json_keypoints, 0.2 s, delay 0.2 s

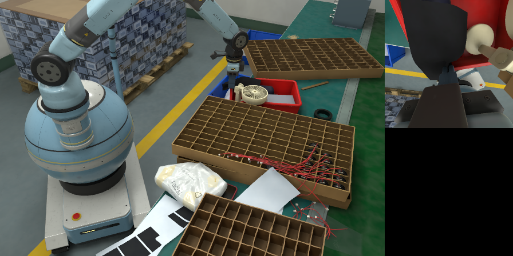R 220 709 58, 0 0 -100, 91 -41 0, 3. Camera 1343 180 823, -74 23 -64, 29 96 0
{"arm": {"points": [219.2, 708.3, 178.2, 209.3, 713.3, 58.2, 230.2, 704.0, 58.3]}}

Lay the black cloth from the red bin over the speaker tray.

{"arm": {"points": [219.9, 708.4, 195.1, 208.8, 713.9, 75.0, 232.4, 703.5, 75.1]}}
